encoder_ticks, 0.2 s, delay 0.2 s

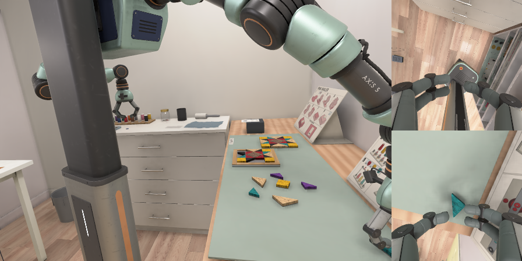R joints -35 57 42 101 -44 -15, 70 -720 32, 0 0 -100, 67 -74 0, 24, tips 0 -21 129, 12 20 131, -12 20 131. L joints -24 39 134 36 -101 152, 287 314 211, 1 0 -100, 58 -81 1, 22, tips 0 20 130, 12 -19 131, -12 -19 130. Torso joints 919. Base. Camera -446 -623 390, 80 56 -24, 56 -83 -8
1648,2697,2527,3196,1543,1872,24,0,-21,129,12,20,131,-12,20,131,1773,2490,3567,2454,903,3772,22,0,20,130,12,-19,131,-12,-19,130,919,0,0,2048

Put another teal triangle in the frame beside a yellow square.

1685,2680,2504,3162,1536,1871,24,0,-22,128,12,20,131,-12,20,130,1773,2490,3567,2454,903,3772,22,0,20,130,12,-18,131,-12,-18,130,919,0,0,2048
